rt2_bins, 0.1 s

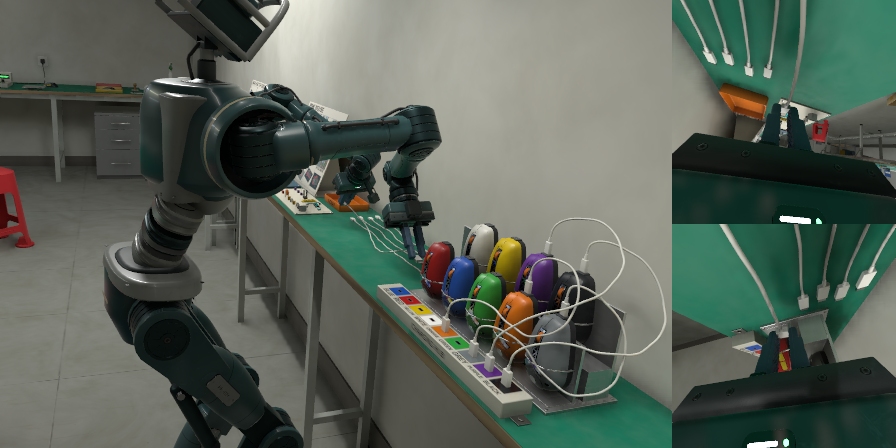R 469 -179 866, -10 -64 -76, 98 -20 3, 15. L 541 280 868, 12 66 -74, -99 9 -8, 11. Base. Camera -349 -1207 1307, 48 83 -28, 87 -48 7

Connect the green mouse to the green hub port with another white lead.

0 124 126 138 137 121 122 255 124 120 139 122 120 138 255 128 128 128
